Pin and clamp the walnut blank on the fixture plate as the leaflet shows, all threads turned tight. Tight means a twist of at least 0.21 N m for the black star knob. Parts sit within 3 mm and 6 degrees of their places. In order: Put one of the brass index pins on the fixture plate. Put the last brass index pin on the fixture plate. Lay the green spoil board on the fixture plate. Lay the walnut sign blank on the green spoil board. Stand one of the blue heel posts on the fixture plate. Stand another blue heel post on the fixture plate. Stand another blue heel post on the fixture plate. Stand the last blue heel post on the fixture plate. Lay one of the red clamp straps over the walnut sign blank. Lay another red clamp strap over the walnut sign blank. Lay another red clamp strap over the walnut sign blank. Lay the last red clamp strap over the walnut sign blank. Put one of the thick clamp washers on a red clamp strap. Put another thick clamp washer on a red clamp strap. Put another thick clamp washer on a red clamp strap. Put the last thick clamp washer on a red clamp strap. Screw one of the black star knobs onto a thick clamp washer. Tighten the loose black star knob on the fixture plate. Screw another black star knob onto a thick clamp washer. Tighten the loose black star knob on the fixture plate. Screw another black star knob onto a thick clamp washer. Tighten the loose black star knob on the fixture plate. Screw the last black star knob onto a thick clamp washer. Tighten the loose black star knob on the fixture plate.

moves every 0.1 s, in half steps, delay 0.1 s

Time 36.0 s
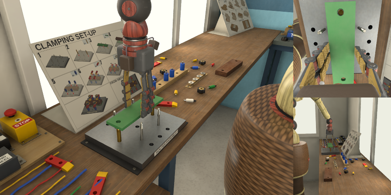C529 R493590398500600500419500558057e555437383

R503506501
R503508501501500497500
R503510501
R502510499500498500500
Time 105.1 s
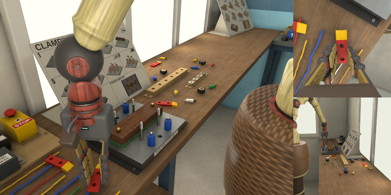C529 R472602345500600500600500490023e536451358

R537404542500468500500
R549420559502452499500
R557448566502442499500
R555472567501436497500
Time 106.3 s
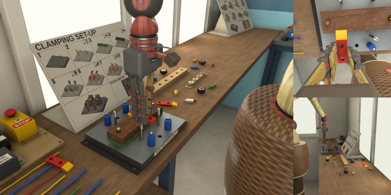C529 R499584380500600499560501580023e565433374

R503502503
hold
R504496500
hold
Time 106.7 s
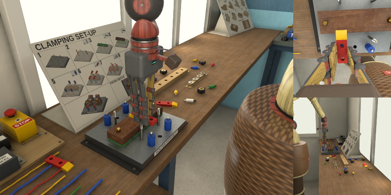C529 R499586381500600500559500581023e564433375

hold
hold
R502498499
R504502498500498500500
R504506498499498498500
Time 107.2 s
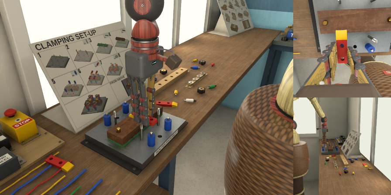C529 R500586380500600500559500581023e564433375

R504508498
R502508499
R503508501
R503508501
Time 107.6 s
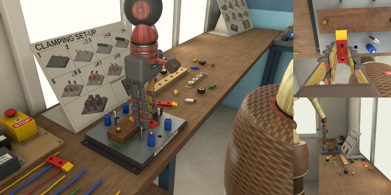C529 R500589380501600499558500581023e562435375

R504508500
R504508500
R504508500
R502508499
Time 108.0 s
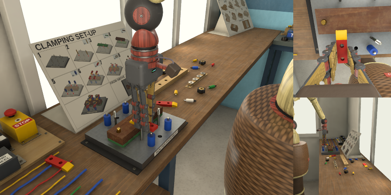C529 R500591380501600499558500581023e560436375

R502508499
R502508499
R503508501
R503508501
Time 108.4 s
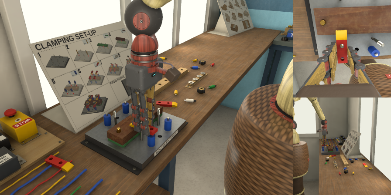C529 R500593380501600499558500581023e558437375

R503508501
R503506501
R502506499
R504502498
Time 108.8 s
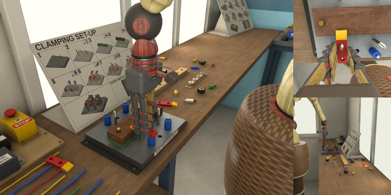C529 R500596380501600499558500581023e556438376

R504496500
hold
hold
hold
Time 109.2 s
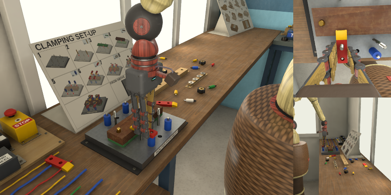C529 R500596380501600499558500581023e556438376

hold
hold
R504496498500500500511
hold
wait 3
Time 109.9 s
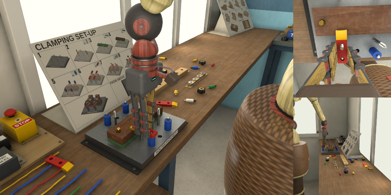C529 R500596380501600500558500581023e556438376

hold
hold
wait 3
R503492501
R503482501
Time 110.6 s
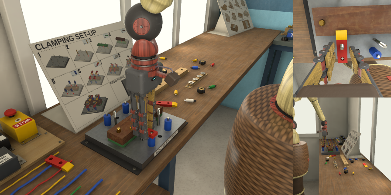C529 R500596380501600499558500581034e556438376

R503464501
R499450498498500501506
R480448494
R453456489500498500500
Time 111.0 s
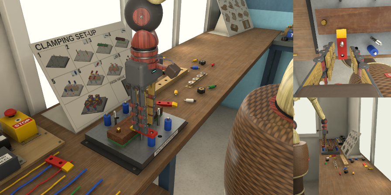C529 R499588380501600499558501581034e562434375

R418474480502494499500
R393490474502490499500
R380498469500488500500
R376498469499488503500
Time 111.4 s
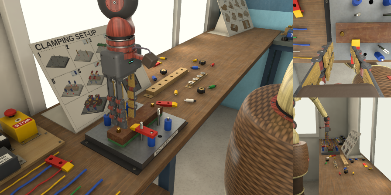C529 R484584376502600500555499584040e554437373

R376502469500488504500
R378510470500488504500
R387530471500490504500
R402552475499492503500
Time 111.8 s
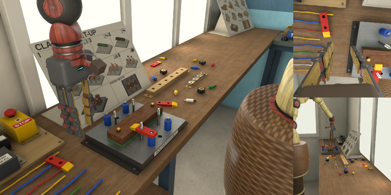C529 R453586368501600500546499589040e531450370

R435562484
R466558494500498504500
R490538498
R503518501
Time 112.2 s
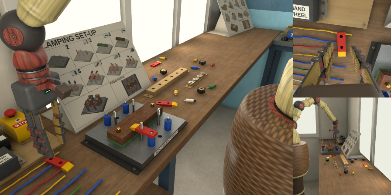C529 R441598365501600500544499590040e522460368

hold
R504498500500500500500
hold
hold
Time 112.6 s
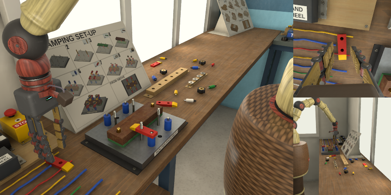C529 R441601365500600500543500590040e520461368

R503502501
R503506501
R503518501
R503528501
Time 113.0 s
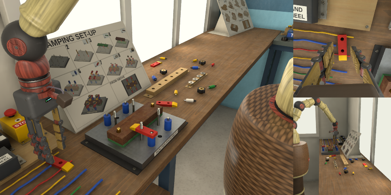C529 R441602365500600500543500590040e520462368

R503534501
R503528501501502502500
R504518500
R504506498
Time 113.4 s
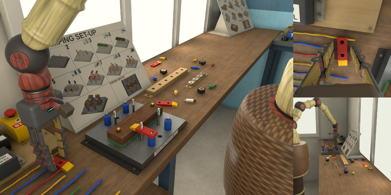C529 R440609365500600500544500590040e517466368

R502498499
hold
R503498501498500501472
hold
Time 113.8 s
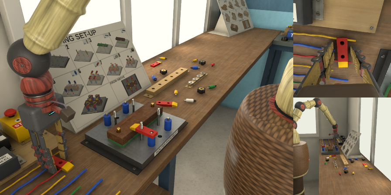C529 R441610365500600501544500590040e517467368

R503498501500500500500
hold
hold
hold
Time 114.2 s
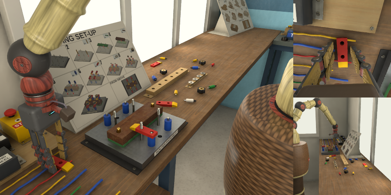C529 R440610365500600500544500590037e517467368

hold
hold
hold
hold
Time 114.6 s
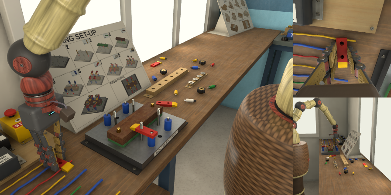C529 R440610365500600500544500590023e517467368

hold
hold
R503490501
R503482501
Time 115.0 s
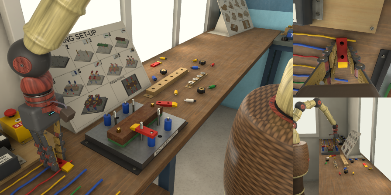C529 R441610365500600500544500590023e517467368

R503458501
R508436503
R517408512500502500500
R530396526500504500500
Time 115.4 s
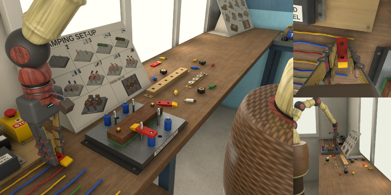C529 R441601365499600500544500590023e523459369

R549402548500506500500
R570424567499510498500
R583454580499512498500
R589478587501514497500
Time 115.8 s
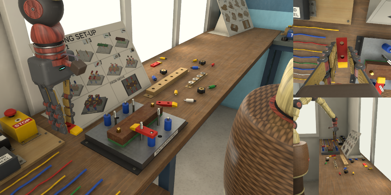C529 R450584374499600500548501588023e534448373

R589494587501514497500
R583500580501512497500
R569510563502508499500
R550514545502504499500
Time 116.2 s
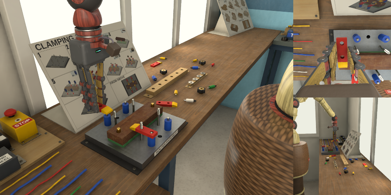C529 R469582394499600499557501582023e547441382

R527514525
R511510510
R503504503
hold
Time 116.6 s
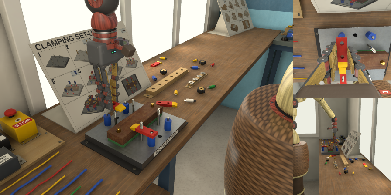C529 R474586399500600500558500582023e547441384

R504496500500502500500
hold
hold
R502496499
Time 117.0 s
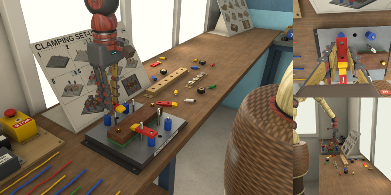C529 R474586399500600500559500581023e547441384

R502500499
R502504499
R502508499499500498500
R502508499
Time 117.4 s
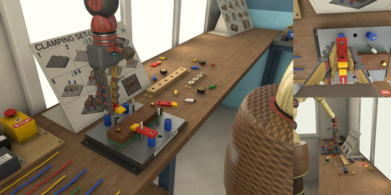C529 R474587399500600500559500581023e546442384

R504508498500500500500
R504506498
R504506500
R503508501
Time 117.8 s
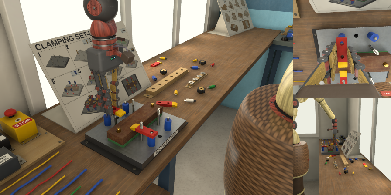C529 R474590399501600500559500581023e544443384

R503508501
R503508501
R502508499
R504508498
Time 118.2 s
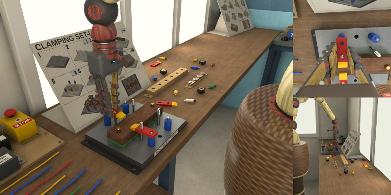C529 R474592399501600500559500581023e543444384

R504508500
R504506500
R503506501
R502508499
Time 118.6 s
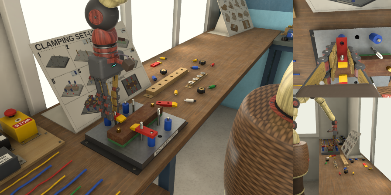C529 R474595399501600500559500581023e541446385

R502508499
hold
R504500500
hold
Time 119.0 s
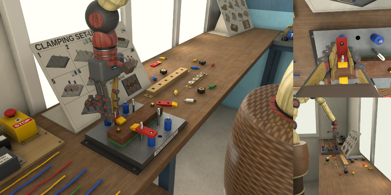C529 R474596399500600500559500581023e541446385

hold
R503500501500500500511
R503498501
hold
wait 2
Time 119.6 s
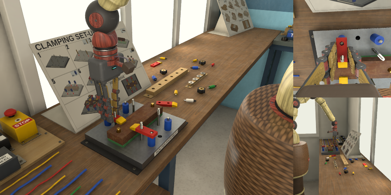C529 R474596399500600500559500581028e541447385

hold
hold
hold
R503490501
R504482500
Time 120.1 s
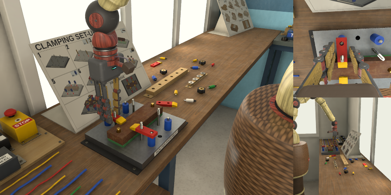C529 R474596399501600500559500581034e541446385

R504464500
R505450502500500500506
R520448515500496500500
R540458534500492500500
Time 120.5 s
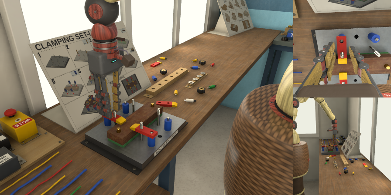C529 R474590399500600500559500581034e545443384

R564472558500482500500
R582486577500474500500
R595496586502468499500
R598500589502466499500
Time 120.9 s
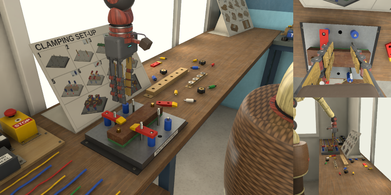C529 R485584410500600499548501588040e555438388

R598506589502464499500
R597514590502464499500
R590534584502470499500
R579552571503476497500
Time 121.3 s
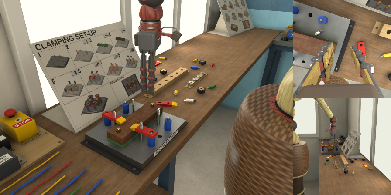C529 R505586430499600499524501597040e564436395

R555562547503484497500
R530560526
R513542509502498499500
R505520502
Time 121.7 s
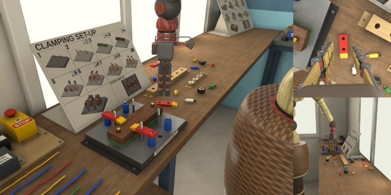C529 R517599441500600499513501599040e562442405

hold
R504500498
hold
hold
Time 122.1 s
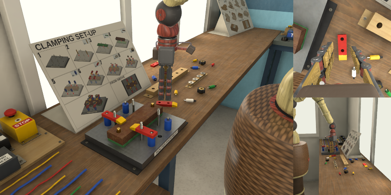C529 R517601441500600500512500599040e561443405

R503502501
R503506501
R503518501
R503528501
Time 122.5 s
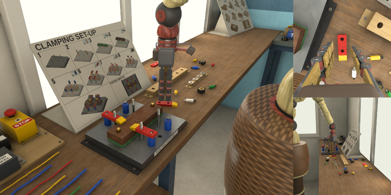C529 R517602441500600500512500599040e560444406

R503532501
R502528499
R504518498
R504508498
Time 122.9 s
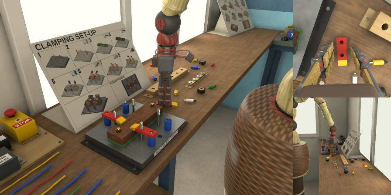C529 R517609441500600500512500599040e556448409

R503500501
R503498501
R503498501500500500472
hold
hold
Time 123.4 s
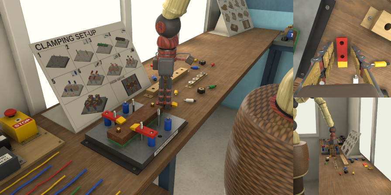C529 R517610441500600500512500599040e556448410

hold
hold
hold
hold
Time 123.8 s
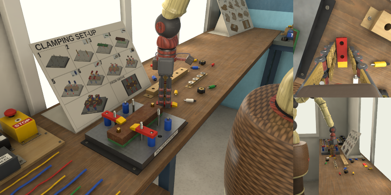C529 R517610441500600500512500599024e556448410

hold
hold
hold
hold
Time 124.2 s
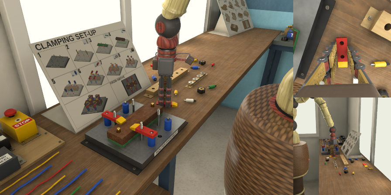C529 R517610441500600500512500599023e556448410

hold
R502492499
R502484499
R502468499501502502500
